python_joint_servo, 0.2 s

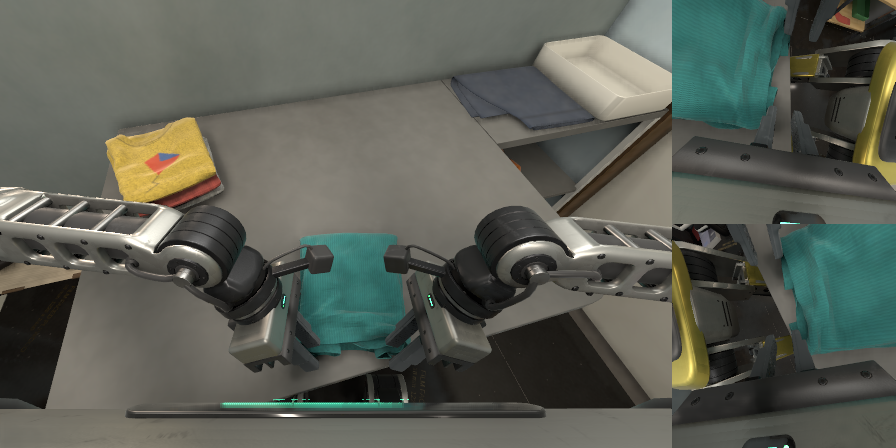R joints 48 55 -81 141 -103 69 -6, 178 -84 835, -30 42 -86, 94 0 -33, 22. L joints 63 43 -96 138 -105 62 7, 178 36 836, -30 -42 -86, -94 0 33, 22. Torso joints 384. Base. Head 0 56. Camera 111 0 1245, 56 0 -83, 0 -100 0
right.servo_j([0.840, 0.968, -1.409, 2.464, -1.794, 1.205, -0.107])
right.gripper.move(0.022)
left.servo_j([1.104, 0.753, -1.678, 2.411, -1.829, 1.080, 0.115])
left.gripper.move(0.022)
torso.move(0.384)
base.move(0.000, 0.000, 0.000)
head.move(-0.001, 0.980)

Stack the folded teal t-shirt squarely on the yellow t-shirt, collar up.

right.servo_j([0.852, 0.969, -1.398, 2.475, -1.777, 1.214, -0.098])
left.servo_j([1.113, 0.753, -1.668, 2.420, -1.815, 1.088, 0.123])
left.gripper.move(0.025)
head.move(-0.001, 0.978)
